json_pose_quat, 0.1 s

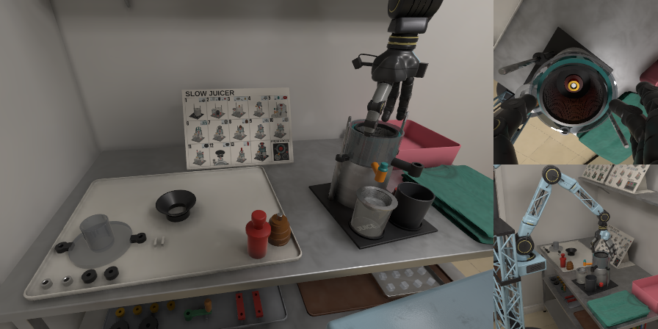R 597 -194 267, 0 -2 -100, 53 -85 2, 108, tips 0 -70 176, 30 95 177, 0 61 178, -30 95 176. Camera 83 333 500, 83 -24 -51, -28 -96 1
{"arm": {"position": [0.597, -0.194, 0.267], "rotation": [0.008, 0.961, 0.275, -0.001], "gripper": 0.108, "thumb": [0.000, -0.070, 0.176], "index": [0.030, 0.095, 0.177], "middle": [0.000, 0.061, 0.178], "ring": [-0.030, 0.095, 0.176]}}

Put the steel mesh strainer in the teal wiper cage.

{"arm": {"position": [0.598, -0.192, 0.282], "gripper": 0.112, "thumb": [0.000, -0.071, 0.176], "index": [0.030, 0.094, 0.177], "middle": [0.000, 0.065, 0.178], "ring": [-0.030, 0.094, 0.176]}}
